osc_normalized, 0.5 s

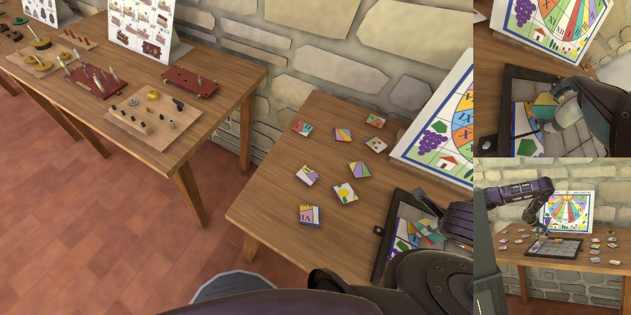R 173 -504 907, 0 0 -100, 12 -99 0, 52, tips 13 8 105, 20 73 105, 4 73 105, -9 35 48, -18 34 43. Base. Camera 119 -17 1431, 55 -10 -83, -19 -98 0

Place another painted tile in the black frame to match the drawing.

[-0.292, -0.271, 0.003, 0.000, -0.004, -0.570, 0.08, 0.000, 0.000, 0.000, 0.000, 0.000, 0.000, 0.000, 0.000, 0.000, 0.000, 0.000, 0.000, 0.000, 0.000, 0.000, 0.000, 0.000, 0.000]
